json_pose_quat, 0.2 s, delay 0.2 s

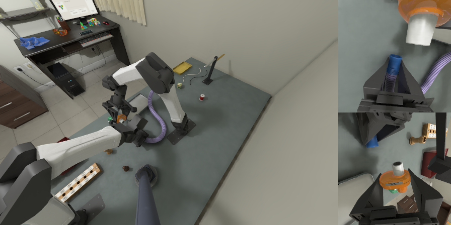R 322 -58 73, -16 59 -79, -19 76 62, 67. L 244 -82 19, 30 -24 -92, 16 -94 30, 29. Camera -107 -47 633, 42 -37 -83, -66 -75 0
{"right": {"position": [0.322, -0.058, 0.073], "rotation": [0.045, 0.119, -0.938, -0.323], "gripper": 0.067}, "left": {"position": [0.244, -0.082, 0.019], "rotation": [0.137, 0.975, 0.102, 0.141], "gripper": 0.029}}

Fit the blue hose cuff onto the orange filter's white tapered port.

{"right": {"rotation": [0.045, 0.119, -0.938, -0.322], "gripper": 0.062}, "left": {"position": [0.242, -0.074, 0.025], "rotation": [0.114, 0.979, 0.100, 0.138], "gripper": 0.024}}
